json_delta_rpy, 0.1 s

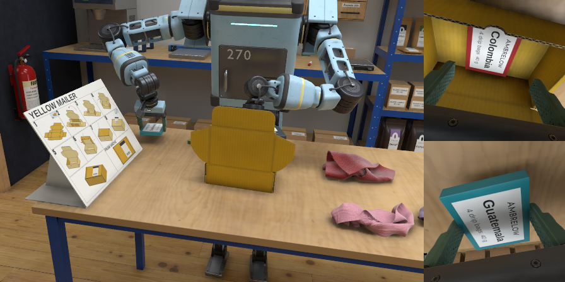R 227 -368 53, -33 -3 -94, 12 -99 -1, 84. L 461 34 94, 34 -2 -94, 6 100 0, 99. Base. Camera 1558 99 571, -91 -15 -38, -18 98 3

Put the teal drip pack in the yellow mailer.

{"right": {"position": {"x": 11.0, "y": 17.2, "z": 6.6}, "rotation": {"roll": 0.0, "pitch": -0.1, "yaw": -10.5}, "grip": 0.74}, "left": {"position": {"x": 0.2, "y": 13.7, "z": 10.0}, "rotation": {"roll": -0.5, "pitch": 0.2, "yaw": -3.0}, "grip": 0.53}}
